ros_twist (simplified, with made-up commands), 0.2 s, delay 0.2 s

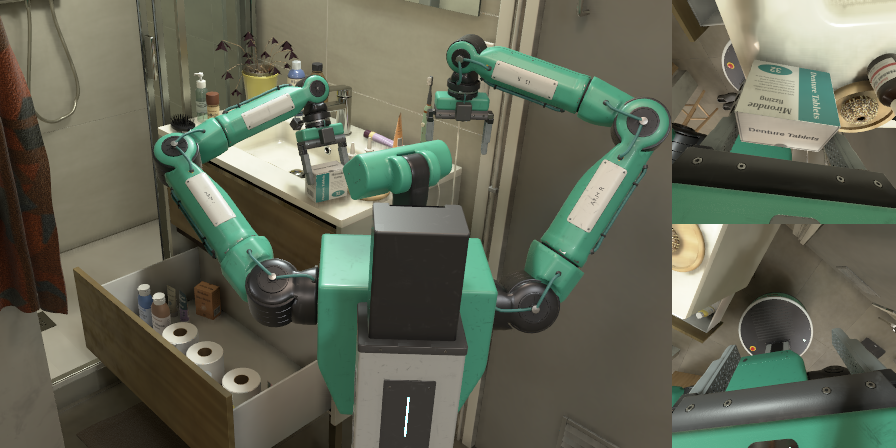R 367 -128 818, 0 0 -100, 0 -100 0, 110. L 488 155 684, -38 -23 -90, 50 -86 1, 88. Camera -1128 129 1424, 88 0 -48, 2 -100 3

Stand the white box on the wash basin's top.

right_twist: {linear: {x: 0.000, y: 0.000, z: 0.000}, angular: {x: 0.00, y: 0.00, z: 0.00}}
right_gripper: {position: 0.110}
left_twist: {linear: {x: 0.001, y: 0.001, z: -0.013}, angular: {x: 0.00, y: 0.00, z: 0.00}}
left_gripper: {position: 0.086}
